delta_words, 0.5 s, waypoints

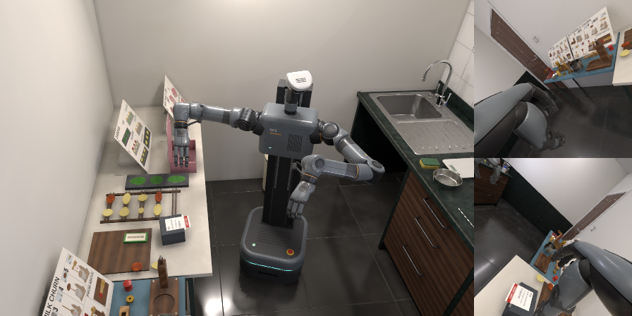R -213 1097 1404, -5 98 -21, 11 -20 -97, 87, tips 16 -5 124, 28 99 125, 6 99 125, -17 99 121. L 272 1166 1145, -5 98 -20, 53 19 82, 35, tips 16 -21 124, 26 -73 124, 6 -73 124, -15 -74 121. Base. Camera 1475, 2 61 79, 100 -3 0

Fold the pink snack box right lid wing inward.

R down 1 near 1 tipaway 0t500500500i500499500m500500500r500500500 L down 1 near 1 tipaway 0 close 1t500500500i500500499m500500500r500500500 B399500500
